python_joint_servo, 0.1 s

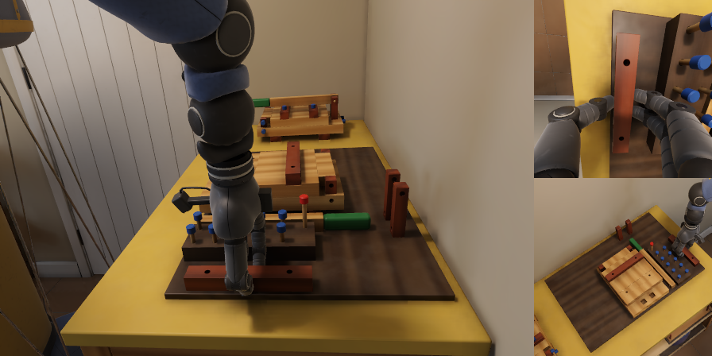R joints 79 66 -119 97 -47 -4 44, 624 -525 38, 3 12 -99, 26 96 13, 24, tips 0 -24 175, 15 23 177, -15 23 177. Torso joints 923. Base. Camera 605 -980 394, 12 91 -40, 98 -17 -8
arm.servo_j([1.380, 1.152, -2.070, 1.692, -0.818, -0.067, 0.763])
arm.gripper.move(0.024)
arm.move_thumb(0.000, -0.024, 0.175)
arm.move_index(0.015, 0.023, 0.177)
arm.move_middle(-0.015, 0.023, 0.177)
torso.move(0.923)
base.move(0.000, 0.000, 0.000)

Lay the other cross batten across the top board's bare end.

arm.gripper.move(0.009)
arm.move_thumb(0.000, -0.003, 0.168)
arm.move_index(0.015, 0.006, 0.172)
arm.move_middle(-0.015, 0.007, 0.172)
